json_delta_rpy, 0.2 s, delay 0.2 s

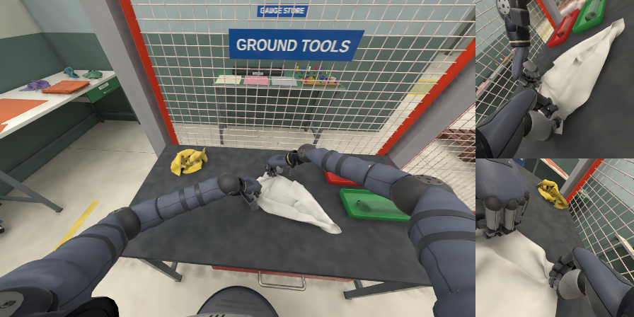R 638 -122 868, 0 1 -100, 51 86 1, 0, tips 15 44 121, 20 58 125, 5 55 124, -13 52 122, -28 54 109. L 499 -25 869, 3 -3 -100, -72 70 -4, 0, tips 18 -47 120, 22 -60 126, 4 -56 125, -12 -51 121, -28 -53 109. Base. Head 5 45. Camera 132 7 1478, 70 6 -71, 9 -100 0

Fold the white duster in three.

{"right": {"position": {"x": -1.7, "y": 0.3, "z": 10.2}, "rotation": {"roll": 0.6, "pitch": -0.5, "yaw": -1.2}}, "left": {"position": {"x": 0.9, "y": 0.0, "z": 10.4}, "rotation": {"roll": 0.0, "pitch": 0.0, "yaw": -0.9}}}
